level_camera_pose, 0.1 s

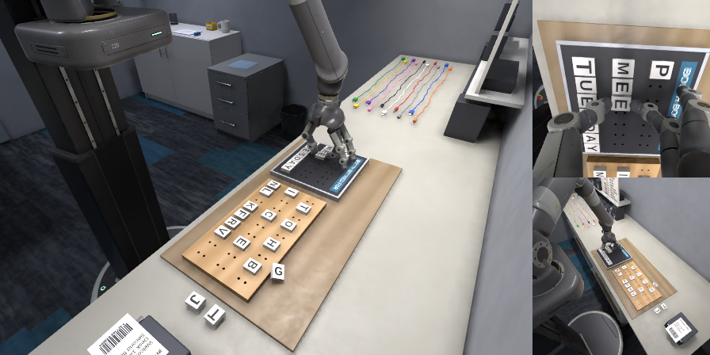R 178 539 849, 0 100 0, 81 0 -58, 29, tips 0 -28 176, 30 99 175, 0 25 178, -30 95 176. Camera 1373, -1 60 80, 100 2 0
R545635462500600500581500442029t500500500i500500500m500500500r500500500

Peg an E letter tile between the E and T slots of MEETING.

R544636462500600500581500442014t500507498m500490497
